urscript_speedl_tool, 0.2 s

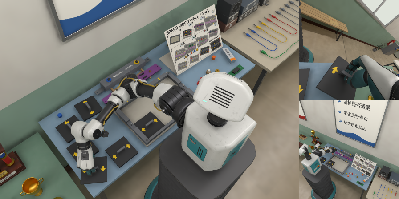R -283 1269 476, 0 100 1, 11 1 -99, 7, tips 15 37 125, 23 59 125, 6 59 126, -10 42 57, -22 41 52. Base. Camera 1367, -1 82 57, 100 1 0

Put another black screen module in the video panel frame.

speedl(in_tool([-0.026, 0.007, 0.000, -0.01, -0.01, 1.13]), a=5)
rq_move(255)
set_thumb([0.000, 0.000, 0.000])
set_index([0.000, 0.000, 0.000])
set_middle([0.000, 0.000, 0.000])
set_ring([-0.001, 0.005, -0.005])
set_little([0.000, 0.000, 0.000])
set_base([0.000, 0.000, 0.00])
